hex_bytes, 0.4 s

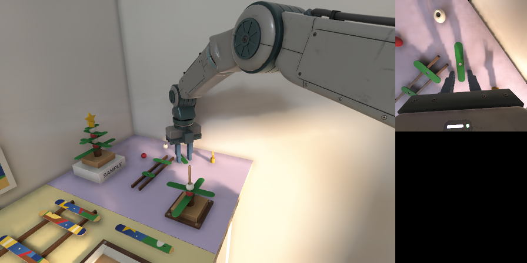R -46 380 632, -1 100 1, 89 1 46, 29. Camera 392, 0 40 92, 100 -1 0

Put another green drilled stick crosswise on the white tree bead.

8048028078007E6800FA2
